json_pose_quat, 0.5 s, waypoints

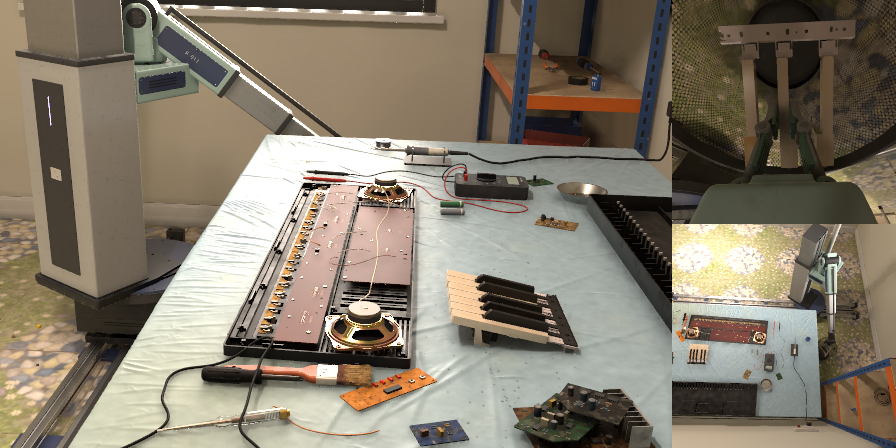R 500 -469 261, -4 0 -100, -7 -100 0, 12. Base. Camera -1485 -1843 1228, 76 56 -34, 60 -80 2
{"arm": {"position": [0.500, -0.469, 0.261], "rotation": [0.001, -0.999, 0.036, 0.022], "gripper": 0.012}, "base": [0.000, 0.000, 0.000]}

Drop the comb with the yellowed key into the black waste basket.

{"arm": {"position": [0.500, -0.469, 0.263], "gripper": 0.034}}
